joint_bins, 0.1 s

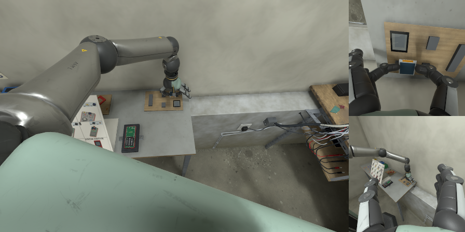R joints -21 59 62 129 -60 46 167, 400 -292 553, 42 90 -15, 91 -42 2, 126, tips 0 -75 145, 23 74 147, 0 74 147, -23 74 147. L joints 74 22 -100 55 -66 -3 54, 631 205 44, 3 -1 -100, -36 93 -2, 30, tips 0 25 129, 23 -94 136, 0 -22 130, -23 -93 137. Torso joints 842. Base. Head 19 60. Camera 118 19 752, 47 16 -87, 32 -95 0

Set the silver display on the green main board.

128 128 128 128 128 128 128 255 128 128 128 128 128 128 128 128 128 128 128 128 126 143 131 153 127 120 136 53 128 128 128 128 128 128 128 128 128 128 128 128 128 128 128 128 128 128
